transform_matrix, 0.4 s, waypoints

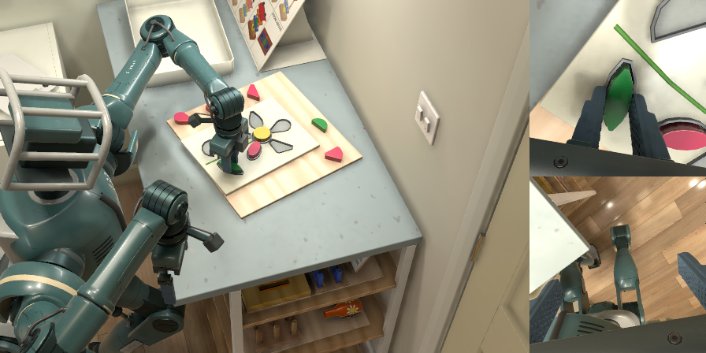R 312 -164 1113, 0 0 -100, 0 -100 0, 110. L 341 294 898, 0 0 -100, 36 93 0, 24. Base. Camera 564 -924 2321, -7 64 -77, 99 11 0
right matrix: 1.000 0.000 0.000 0.312 0.000 -1.000 0.001 -0.164 0.000 -0.001 -1.000 1.113; gripper: 0.110
left matrix: -0.934 0.357 -0.002 0.341 0.357 0.934 -0.003 0.294 0.001 -0.003 -1.000 0.898; gripper: 0.024
base: 0.000 0.000 0.000

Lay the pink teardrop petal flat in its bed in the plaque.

right matrix: 1.000 0.000 0.000 0.311 0.000 -1.000 0.001 -0.164 0.000 -0.001 -1.000 1.113
left matrix: -0.934 0.357 -0.002 0.341 0.357 0.934 -0.003 0.294 0.000 -0.003 -1.000 0.901; gripper: 0.033
